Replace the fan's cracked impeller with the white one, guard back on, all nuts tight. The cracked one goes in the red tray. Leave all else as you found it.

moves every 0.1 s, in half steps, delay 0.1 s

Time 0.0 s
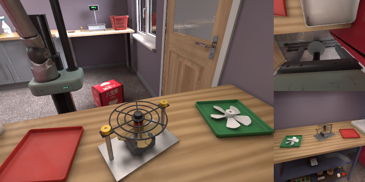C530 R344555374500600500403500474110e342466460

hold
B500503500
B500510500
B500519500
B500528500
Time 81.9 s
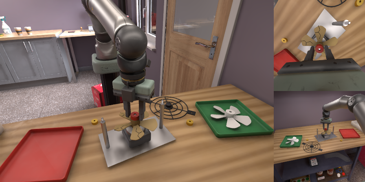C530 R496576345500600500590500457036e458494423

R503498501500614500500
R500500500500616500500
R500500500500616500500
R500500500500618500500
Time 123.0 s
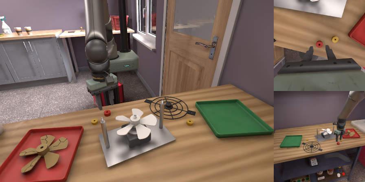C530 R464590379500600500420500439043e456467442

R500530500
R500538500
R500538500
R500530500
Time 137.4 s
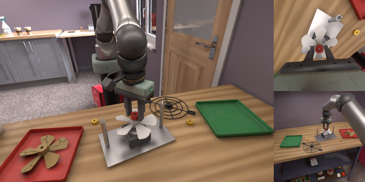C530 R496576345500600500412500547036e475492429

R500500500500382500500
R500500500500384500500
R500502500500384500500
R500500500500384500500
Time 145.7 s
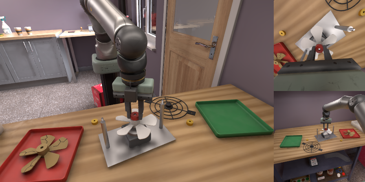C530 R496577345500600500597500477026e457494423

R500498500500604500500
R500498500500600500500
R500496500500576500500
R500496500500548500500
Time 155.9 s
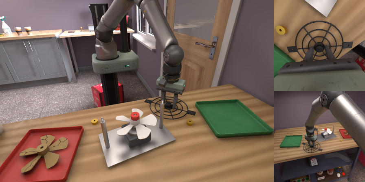C530 R533599390500600500412500547040e496482449

hold
hold
hold
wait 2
R500480500
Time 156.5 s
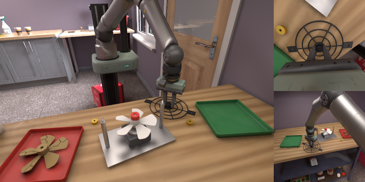C530 R533599390500600501412500547024e496482448

R500456500500496500500
R500428500500486500500
R499408498500478500500
R498396497500472500500
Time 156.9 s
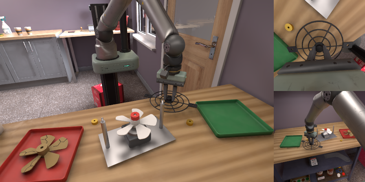C530 R533587390500600500408500540024e494477451

R495396496500468500500
R483406480500466500500
R469422461500464500500
R457446445500464500500
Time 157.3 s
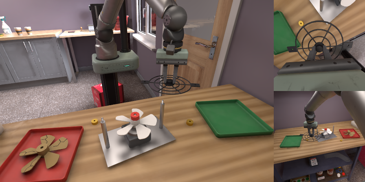C530 R530566387500600500401500516024e486468455

R446466435500466500500
R440480429500466500500
R439486427500464500500
R437486424500464500500
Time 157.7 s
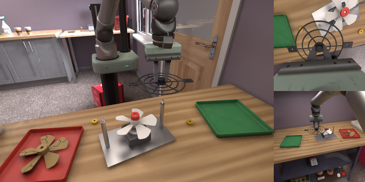C530 R518559372500600501401500489024e479469449

R436484422498466501500
R436486422498472501500
R442486428500476500500
R449488440500482500500
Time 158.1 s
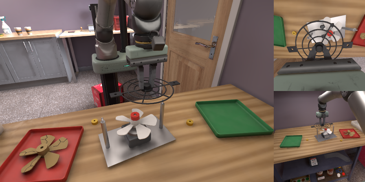C530 R502555353500600501407500463024e471479436

R460492454
R474494469499498498500
R485496479
R493496493
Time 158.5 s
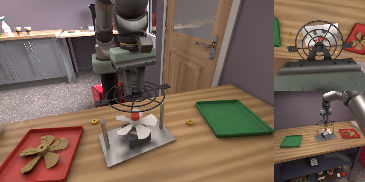C530 R496554345501600501409501459024e468484431

R499498498498500501500
hold
hold
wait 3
R500510500
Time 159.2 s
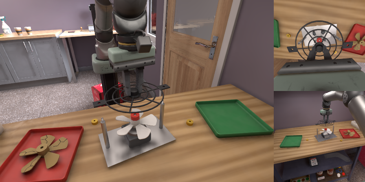C530 R496554345500600500409500459024e468485431

R500522500
R500534500
R500542500500498500500
R498544501
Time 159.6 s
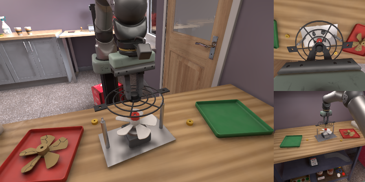C530 R496558345500600500409500459024e468486430

R498538501
R500530500
R500524500
R500516500
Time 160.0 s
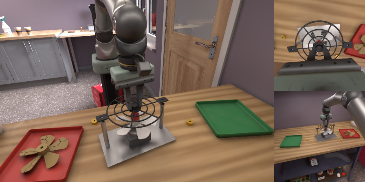C530 R496567345500600500409500459024e468488429

R500508500
R500504500
hold
hold
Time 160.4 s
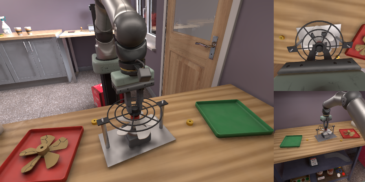C530 R496569345500600500409500459024e469489429

R500500500500500500516
hold
hold
hold
R501492502
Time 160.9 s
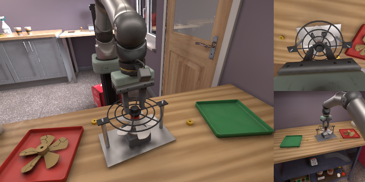C530 R496570345500600500409500459040e469489428

R501476502
R508456502500496500500
R520442506500490500500
R543450513501484502500
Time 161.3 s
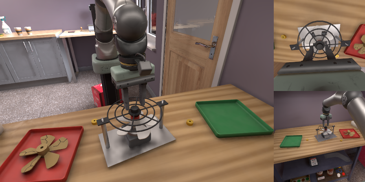C530 R496564345500600500409500458040e469487429

R569472521500480500500
R586496525500474500500
R588506528500472500500
R591516529500472500500
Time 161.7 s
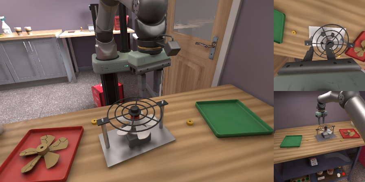C530 R510557349500600500417500444040e474486432

R592520528500470500500
R589526527500468500500
R584536526500470500500
R577550526502472499500
